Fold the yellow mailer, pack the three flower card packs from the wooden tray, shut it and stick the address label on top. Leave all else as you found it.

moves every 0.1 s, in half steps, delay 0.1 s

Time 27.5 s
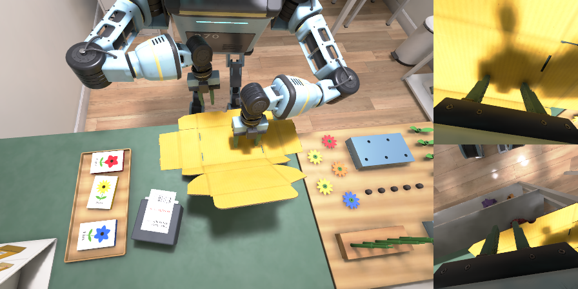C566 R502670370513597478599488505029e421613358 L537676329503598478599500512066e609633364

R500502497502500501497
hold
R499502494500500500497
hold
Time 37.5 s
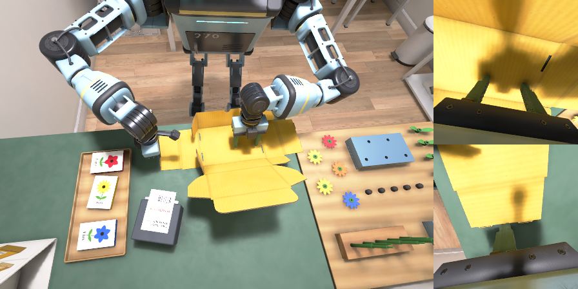C566 R457676319499600499525500403000e400614370 L537676329503598478599500512066e609633364

hold
R512498497
R512494494
R511488493
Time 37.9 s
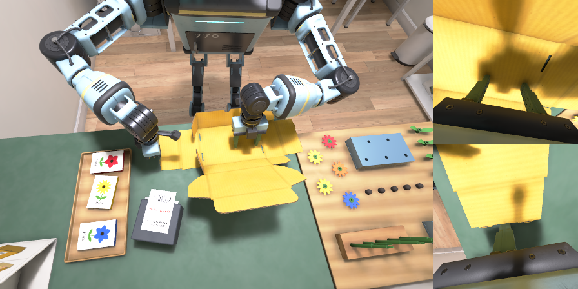C566 R457676319498600499525500403000e400614370 L537676329503598478599500512066e609633364

R511486493
R512482494
R514478495
R516474495
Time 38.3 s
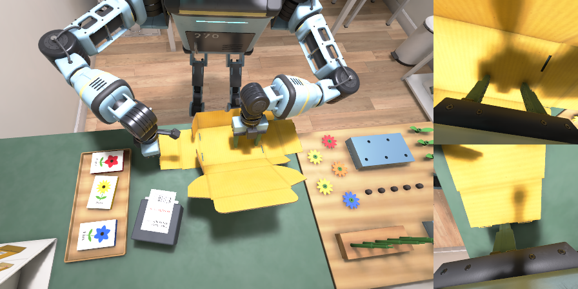C566 R457673319498600500525500403000e401613370 L537676329503598478599500512066e609633364

R518472496
R514472498
R516470499
R526458500501500498500
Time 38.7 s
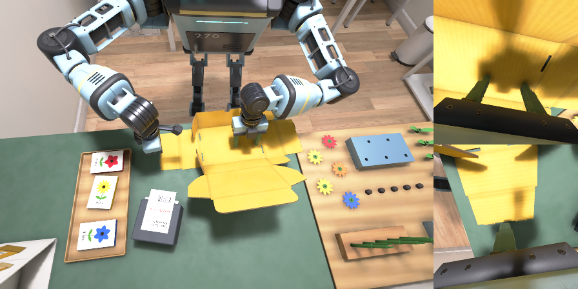C566 R461666319500600499525499403000e402611369 L537676329503598478599500512066e609633364

R537442501502500497500
R550438504502500491500
R559446505503500487500
R568460507503500482500e521482489
